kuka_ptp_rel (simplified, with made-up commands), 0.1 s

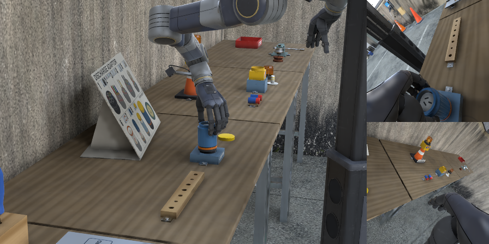R joints 43 66 -66 112 43 -98 49, 494 -163 1191, 0 0 -100, 100 0 0, 96, tips 15 -12 123, 21 106 124, 4 106 125, -13 107 122, -28 104 102. L joints 34 74 -110 60 108 -94 -144, 422 228 959, -1 0 -100, 98 18 -1, 53, tips 14 -14 124, 21 -81 125, 4 -81 125, -12 -75 121, -27 -77 109. Torso joints 751. Base. Camera -1305 765 1494, 93 -25 -27, -25 -97 1

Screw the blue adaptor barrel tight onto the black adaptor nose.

L: PTP_REL {A1 0.03, A2 0.01, A3 0.00, A4 0.05, A5 -0.01, A6 0.01, A7 0.02}
L: GRIP(52.2)
L: SET_thumb({thumb_x 0.0, thumb_y 3.1, thumb_z 0.0})
L: SET_index({index_x 0.0, index_y -3.1, index_z -0.1})
L: SET_middle({middle_x 0.0, middle_y -2.0, middle_z -0.1})
L: SET_ring({ring_x 0.0, ring_y -1.2, ring_z 0.0})
L: SET_little({little_x 0.0, little_y -1.1, little_z 0.0})
